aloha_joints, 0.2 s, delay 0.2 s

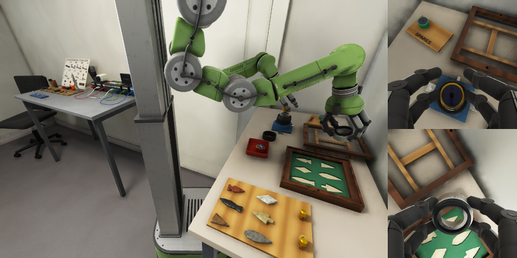R joints -3 -18 70 59 144 112 -156, 567 -175 133, 34 2 -94, 51 -84 17, 39, tips 19 -27 146, 18 28 146, -18 28 146, -18 -27 146. L joints -15 -35 55 93 148 90 -108, 511 103 126, 61 -7 -79, -12 -99 0, 30, tips 18 23 146, 18 -23 146, -18 -24 147, -18 24 147. Torso joints 759. Base. Camera 78 -710 459, -5 87 -49, 100 3 -4
[-0.268, -0.619, 0.959, 1.624, 2.587, 1.564, -1.893, 0.23, 0.018, 0.023, 0.146, 0.018, -0.023, 0.146, -0.018, -0.024, 0.147, -0.018, 0.024, 0.147, -0.046, -0.309, 1.228, 1.026, 2.507, 1.952, -2.730, 0.31, 0.019, -0.027, 0.146, 0.018, 0.028, 0.146, -0.018, 0.028, 0.146, -0.018, -0.027, 0.146, 0.759, 0.000, 0.000, 0.000]

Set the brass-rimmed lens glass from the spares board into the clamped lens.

[-0.272, -0.627, 0.941, 1.628, 2.595, 1.540, -1.877, 0.24, 0.018, 0.023, 0.146, 0.018, -0.023, 0.146, -0.018, -0.015, 0.145, -0.018, 0.014, 0.145, -0.046, -0.310, 1.228, 1.027, 2.506, 1.953, -2.730, 0.19, 0.018, -0.006, 0.139, 0.020, -0.003, 0.134, -0.016, -0.003, 0.134, -0.016, 0.003, 0.134, 0.759, 0.000, 0.000, 0.000]
